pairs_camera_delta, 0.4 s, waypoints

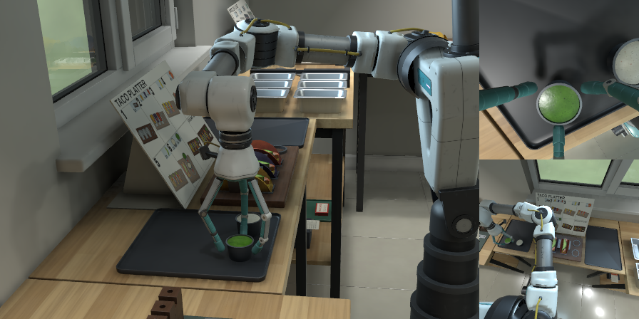R 0 161 1190, 4 93 36, 94 -16 30, 62, tips 0 -38 200, 32 19 200, -33 18 200. Camera 614, -4 -93 -36

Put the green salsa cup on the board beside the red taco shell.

position x=+0 y=+3 z=+1 grip=+1 thumb thumb_x=+0 thumb_y=+0 thumb_z=+0 index index_x=+0 index_y=+0 index_z=+0 middle middle_x=+0 middle_y=+0 middle_z=+0
